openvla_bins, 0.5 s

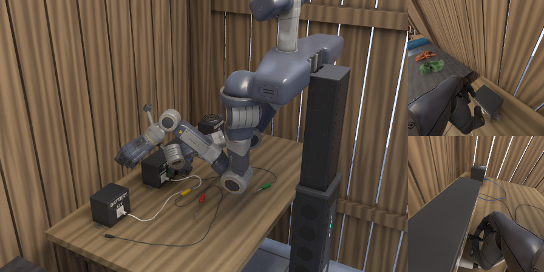R -126 166 1964, -33 70 63, 61 -36 71, 0, tips 17 35 106, 19 55 109, 7 45 64, -10 43 57, -22 42 52. L -269 94 1642, -26 62 74, 83 -26 50, 12, tips 18 -28 106, 18 -66 108, 6 -44 74, -9 -40 66, -21 -39 60. Base. Camera 1048, -1 -90 -44

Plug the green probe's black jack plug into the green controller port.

122 126 130 124 138 126 1 128 128 128 128 128 128 128 128 127 128 128 127 128 128 128 128 128 128 128 128 128 32 128 128 128 128 128 128 128 128 128 128 128 128 128 128 128 128 128 128
